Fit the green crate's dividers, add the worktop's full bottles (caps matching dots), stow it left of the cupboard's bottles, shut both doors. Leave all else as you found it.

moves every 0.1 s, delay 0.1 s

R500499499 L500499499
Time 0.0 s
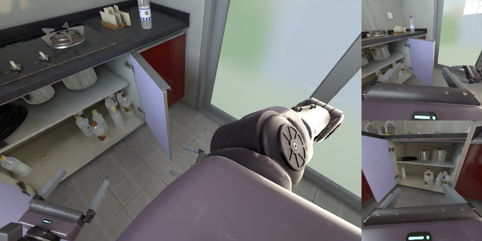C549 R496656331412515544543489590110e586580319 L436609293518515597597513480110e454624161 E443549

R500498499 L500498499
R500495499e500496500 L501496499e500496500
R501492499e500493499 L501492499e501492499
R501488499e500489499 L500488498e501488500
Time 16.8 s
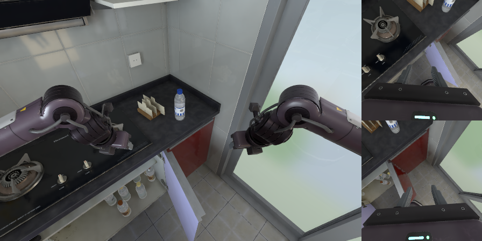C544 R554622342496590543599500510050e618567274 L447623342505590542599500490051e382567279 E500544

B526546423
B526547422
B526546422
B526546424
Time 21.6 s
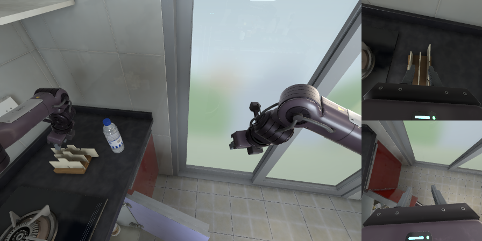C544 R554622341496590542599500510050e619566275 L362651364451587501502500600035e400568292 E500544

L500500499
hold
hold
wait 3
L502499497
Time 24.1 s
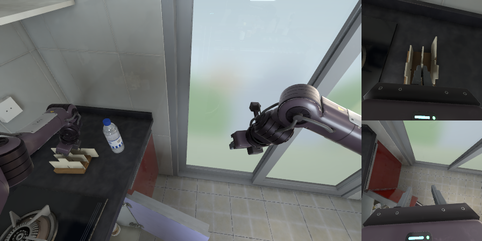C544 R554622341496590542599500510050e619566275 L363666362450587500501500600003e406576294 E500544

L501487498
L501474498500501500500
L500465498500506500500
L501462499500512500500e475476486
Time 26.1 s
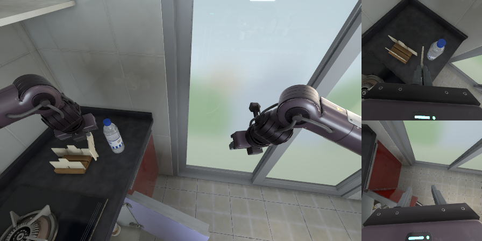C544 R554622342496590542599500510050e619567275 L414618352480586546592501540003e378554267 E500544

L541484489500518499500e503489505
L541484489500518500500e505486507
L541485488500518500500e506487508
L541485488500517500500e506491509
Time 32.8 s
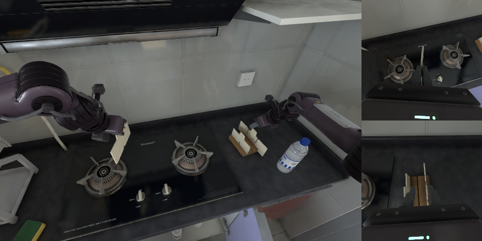C544 R597653399481587547593501536034e600572292 L447606344504587550600500491003e381543271 E500544

R503503502501500499500e484500509
hold
R500499497
hold
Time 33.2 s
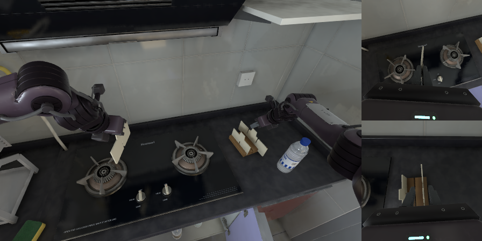C544 R598655401482586547593499537034e594572297 L447606344504587550600500491003e381543271 E500544

hold
hold
hold
R499498496
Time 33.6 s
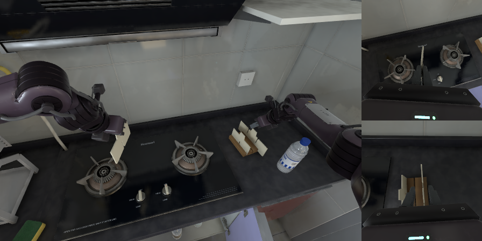C544 R598655401482586547593499537034e594572297 L447606344504587550600500491003e381543271 E500544

R499497495
hold
hold
R498499497
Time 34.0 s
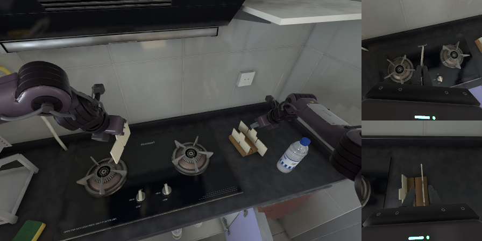C544 R598655400482586547593499537034e595572296 L447606344504587550600500491003e381543271 E500544

hold
R499503497500500500491
R502513497500501501500
R502520497500501501488
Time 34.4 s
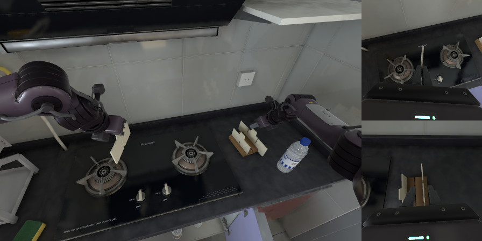C544 R599658400481586547593500536034e592573297 L447606344504587550600500491003e381543271 E500544

R501519497
R500517497e480512505
R499514497501500499494e485513501
R499511495
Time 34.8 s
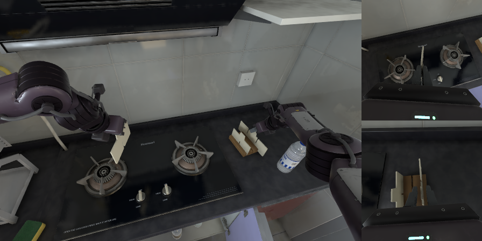C544 R599666400481586547593500536020e583579300 L447606344504587550600500491003e381543271 E500544

R499505496
R499500496
hold
R499498496500500500480
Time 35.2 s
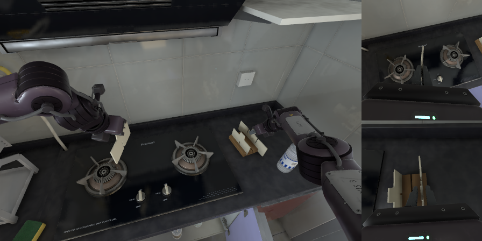C544 R599668401482586548593500536020e581581300 L447606344504587550600500491003e381543271 E500544

hold
hold
hold
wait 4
R499497495
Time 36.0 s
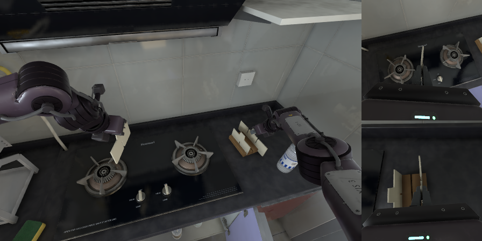C544 R599668401482586547593500536004e581581300 L447606344504587550600500491003e381543271 E500544

R499496494
hold
hold
R498498496
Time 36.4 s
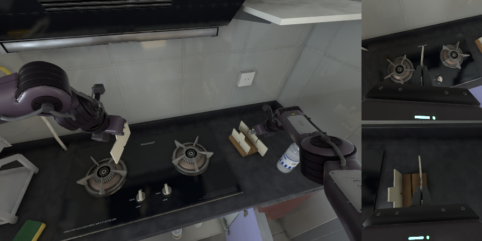C544 R599668400482586547593500536004e582580300 L447606344504587550600500491003e381543271 E500544

R498497496
R499488496500501500500e515490498
R499475496e530481493
R500462495500501501500
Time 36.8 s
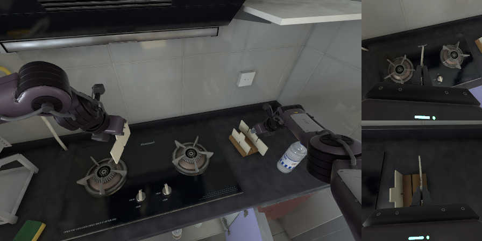C544 R599663400482586548594500535004e590575298 L447606343505587550600500491003e381543271 E500544

R500454494500502501500
R496450494500503500500
R492450492500503500500
R485456484500503500500
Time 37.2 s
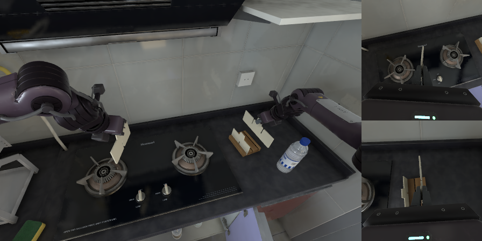C544 R598642398484586549595500531004e605565291 L447606344504587550600500491003e381543271 E500544

R478463474500504500500
R472470467500504501500
R469477464500503501500
R468480464500503500500
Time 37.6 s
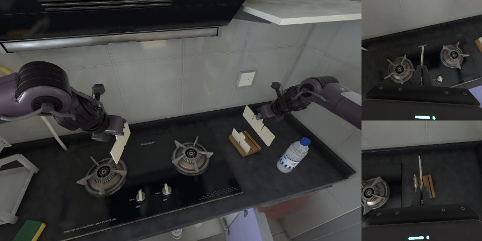C544 R587628385487586550597500525004e617560279 L447606344504587550600500490003e381543271 E500544

R467480464499503500500
R466480464499503501500
R467480464500504501500
R467481463500504500500
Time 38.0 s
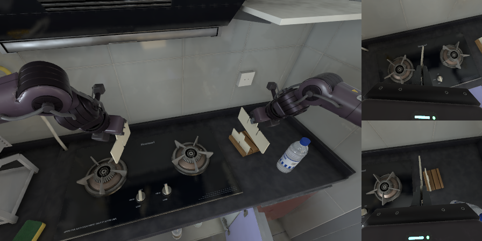C544 R574619370490585551598500520004e622558272 L447606344504587550600500491003e381543271 E500544

R467481463499503500500e501491501
R468480463499503501500e499489502
R468481464499503501500
R471483468499503500500
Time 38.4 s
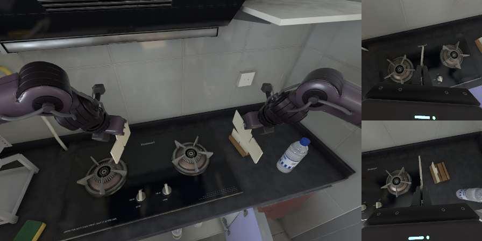C544 R560611354492585551599500515004e622555271 L447606344504587550600500491003e381544272 E500544

R475486472499503500500e492487512
R482490480e494485508
R489494487499501500500e495488506
R494497493
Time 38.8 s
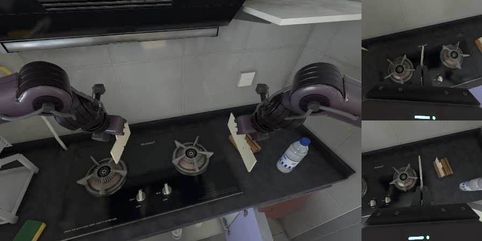C544 R552606345494586551599500511004e620549274 L447606344504587550600500491003e381543272 E500544

hold
hold
hold
hold
hold
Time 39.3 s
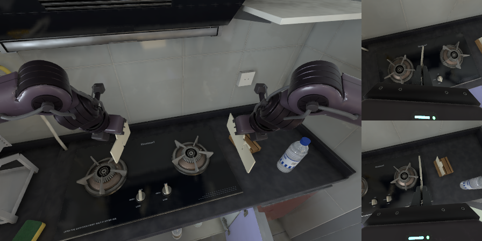C544 R552605344494586551599500511004e620548275 L447605344504587550600500491003e381543272 E500544

R500499499
R500500501
hold
R500500500
hold
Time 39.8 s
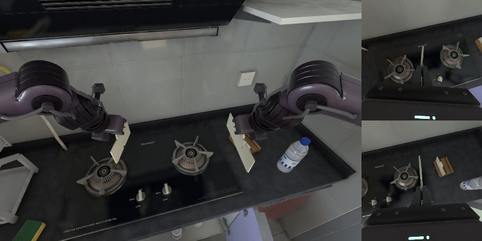C544 R552606345494586551599500511004e619548275 L447606344504587550600500491003e381543272 E500544

hold
hold
B496501505
B489503514
B479506526
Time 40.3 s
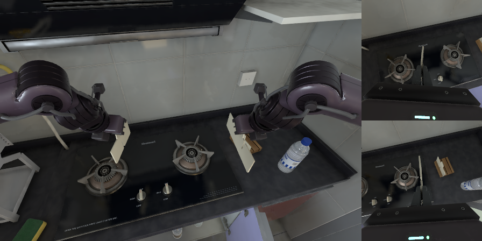C544 R551606345494586550599500511004e619548273 L447606343504587549600501491003e380543270 E500544

R498496495501500500500 B469509538
B461511548
B454512556
B449513563
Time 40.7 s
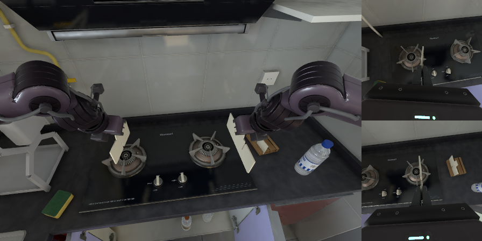C544 R552605344494586551599500511004e620548274 L447605343504587550600500491003e381543270 E500544

B444514569
B441515573
B439515575
B440514575
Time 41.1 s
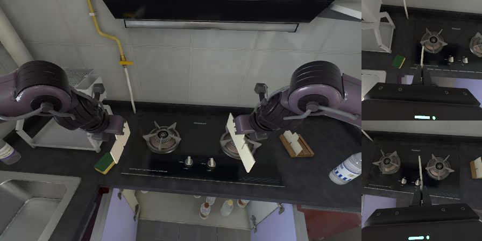C544 R552606345494586551599500511004e620548274 L447606343505587550600500490003e381543271 E500544

B441514573
B444514569
B449513563
B456511556
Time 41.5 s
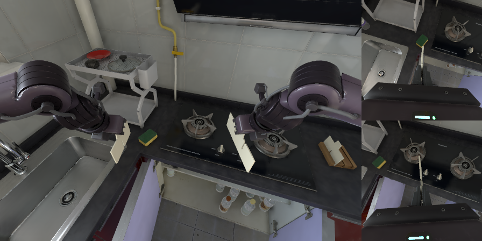C544 R552605345494586551599500511004e621548275 L448605344505586550600500490003e382543273 E500544

B463509547
B471508537
B480506525
B489504514
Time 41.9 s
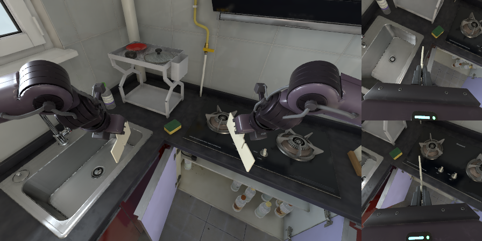C544 R552605346494586551599500511004e620549276 L448605345505586550600500490003e382543273 E500544

B496503506
B498506507
B496512514
B492520524
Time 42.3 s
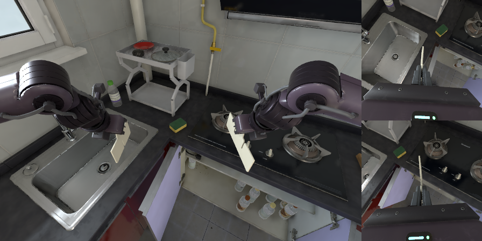C544 R551606345494586551599501511004e618548274 L447606344504587549600501491003e380543271 E500544

B489527532
B486534540
B483540548
B481544554
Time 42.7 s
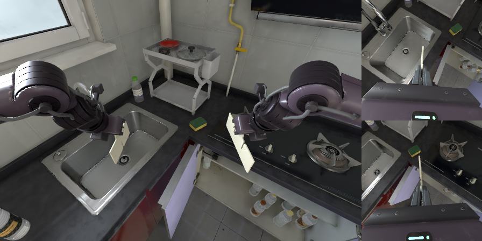C544 R551605345494586551599500511004e619548275 L447605344504587550600500491003e380543271 E500544

B479548559
B476553564
B474556569
B474558573
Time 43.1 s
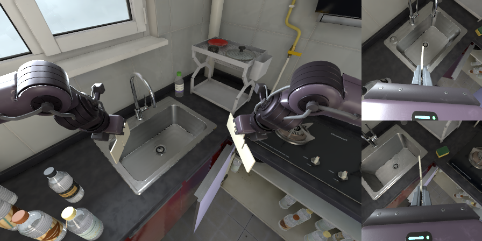C544 R552606344494586551599500511004e619548273 L447606343504587550600501491003e380543270 E500544

B473561575
B472562576
B471562576
B471562576
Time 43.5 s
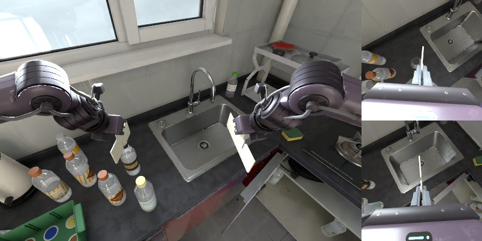C544 R552606345494586551599500511004e620548274 L447606343505587550600500490003e382543270 E500544

B472561575
B473559573
B475556570
R502500499 B477553565
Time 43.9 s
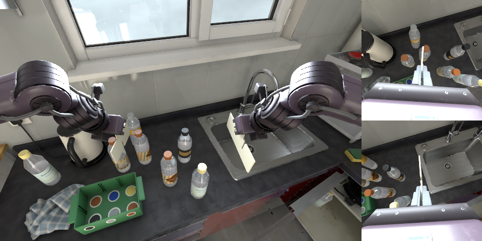C544 R552605345494586551599500511004e621548274 L447606344505587550600500490003e382543271 E500544

B479549560
B480545554
B483539548
B486533541
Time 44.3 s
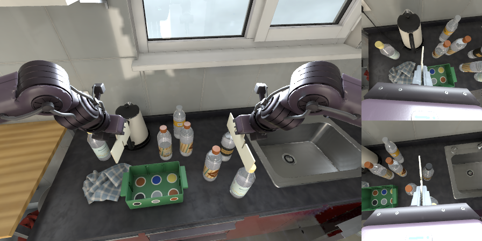C544 R552605345494586551599500511004e621548274 L448606344505587550600500490003e383543272 E500544

B489527534
B492521525
B495514517
B497507508
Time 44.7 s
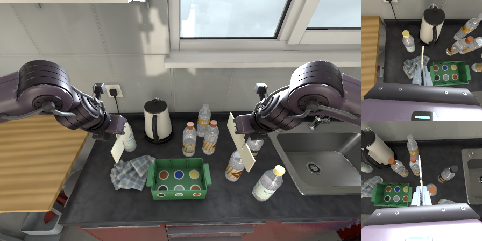C544 R553606345494586551599500511004e621548275 L448606344505587550600500490003e383543272 E500544

hold
hold
hold
hold
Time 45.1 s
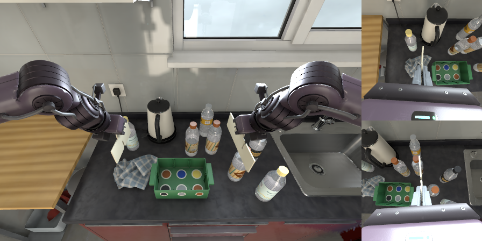C544 R552606345494586551599500511004e619548275 L447605344504587550600501490003e381543272 E500544

hold
R489499498500494500500e498496502
R481500497500488500500e496493504
R475500497500485500500e495496507
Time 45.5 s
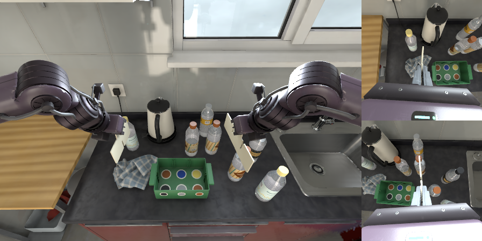C544 R548606345490586550598500520004e619547275 L447605344504587550600500491003e381543272 E500544

R472501497500483500500e494500509
R470501497500482500500e493500510
R470501496500481500500
R470502496500481500500
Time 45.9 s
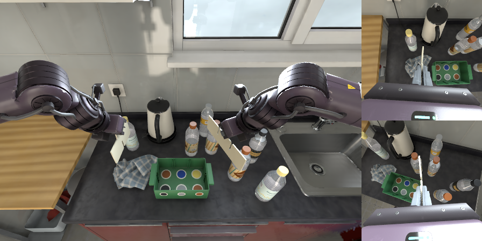C544 R534607344477586545589500546004e616546279 L447605344504587550600500491003e381543272 E500544

R472503496500482501500
R473505496500482501500
R475509496501482500500
R477512496501482500500
